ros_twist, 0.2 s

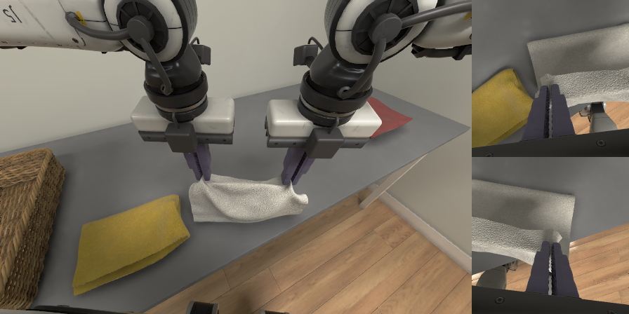R 368 -79 962, 13 1 -99, 8 -100 0, 5. L 364 97 960, 12 1 -99, 5 -100 0, 5. Base. Head 6 46. Camera 150 8 1235, 69 7 -72, 10 -100 0

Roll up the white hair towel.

right_twist: {linear: {x: -0.043, y: -0.008, z: -0.052}, angular: {x: -0.03, y: 0.18, z: 0.04}}
right_gripper: {position: 0.007}
left_twist: {linear: {x: -0.048, y: -0.009, z: -0.049}, angular: {x: -0.03, y: 0.14, z: 0.01}}
left_gripper: {position: 0.007}
cmd_vel: {linear: {x: 0.000, y: 0.000}, angular: {z: 0.00}}
head: {pan: 0.00, tilt: 0.00}
